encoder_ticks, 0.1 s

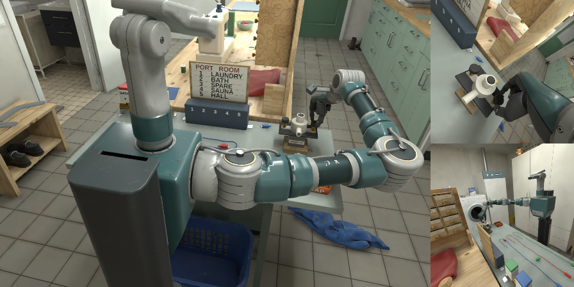R joints 85 71 -75 86 92 -63 -7, 594 -372 1009, 0 0 -100, 93 36 0, 17, tips 14 25 124, 15 69 125, 7 45 71, -10 40 64, -22 40 58. Torso joints 658. Base. Camera -380 -223 1558, 80 18 -58, 22 -97 0
3012,2855,1196,3028,3091,1332,1971,17,14,25,124,15,69,125,7,45,71,-10,40,64,-22,40,58,658,0,0,2048

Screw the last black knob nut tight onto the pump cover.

2996,2809,1231,2899,3267,1245,1600,11,15,28,124,15,66,125,6,44,74,-10,40,66,-21,39,60,657,0,0,2048
